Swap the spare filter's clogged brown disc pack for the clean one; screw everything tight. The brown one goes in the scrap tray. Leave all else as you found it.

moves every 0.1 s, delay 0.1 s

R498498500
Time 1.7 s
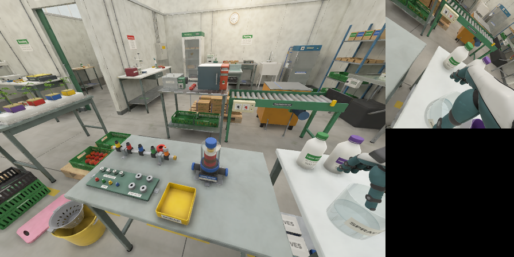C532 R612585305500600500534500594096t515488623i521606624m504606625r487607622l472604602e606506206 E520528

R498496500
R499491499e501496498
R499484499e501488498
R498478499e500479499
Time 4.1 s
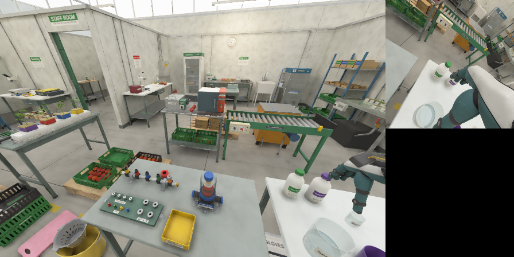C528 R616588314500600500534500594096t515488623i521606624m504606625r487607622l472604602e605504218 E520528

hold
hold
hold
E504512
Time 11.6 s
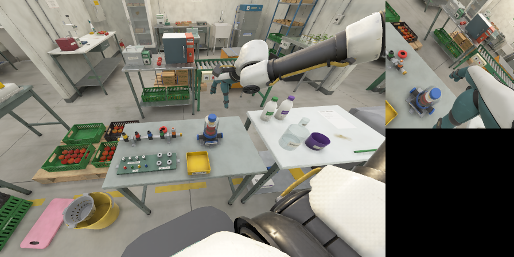C546 R530579374500600503463497593096t515488623i523606624m506606625r490540566l478539560e588499292 E478546

R515488509505501500500
R518487510506502500500
R521486511506502499500
R524487511506502499500
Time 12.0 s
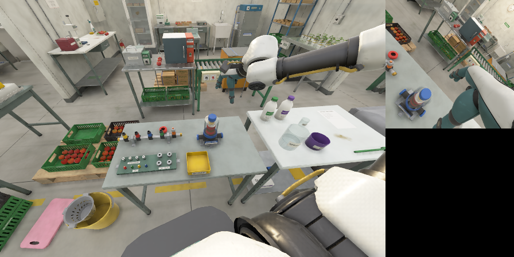C546 R536574378500600510464491593096t515488623i523606624m506606625r490540566l478539560e595505290 E478546

R525488511506502499500
R526489511506503499500
R527490510506504499500
R527492510506504499500
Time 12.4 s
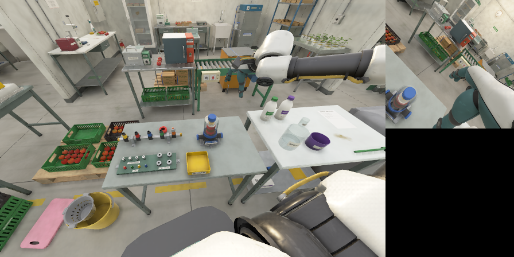C546 R547570383502598518467483593096t515488623i523606624m506606625r490540566l478539560e604517288 E478546

R528495510505504499500
R527498510504503499500
R525501509503503499500
R522505508502504499500
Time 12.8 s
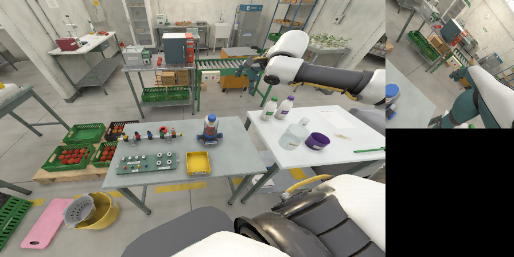C546 R559568388504597525472477593096t515488623i523606624m506606625r490540566l478539560e611535287 E478546

R519508507501504499500
R515510507500503500500e496554509
R511513507499502500500e492555511
R506516507498501500500e486552514
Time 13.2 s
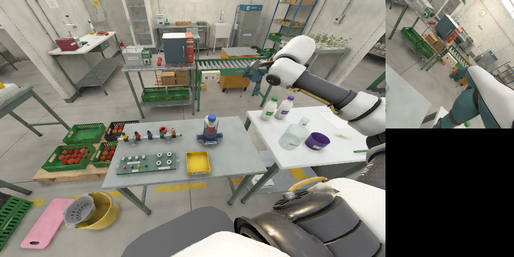C546 R568571391505596526476476594096t515488623i523606624m506606625r490540566l478539560e612555289 E478546

R501517506497500500500e481547515
R495517506497499500500
R490518505496499500500
R485517504495498501500
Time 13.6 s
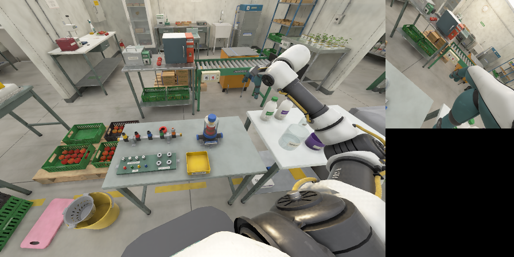C546 R569579393504597523477479595096t515488623i523606624m506606625r490540566l478539560e604575295 E478546

R481516504495496501500
R477515503495495500500
R474513502495494500500
R470511501495494500500
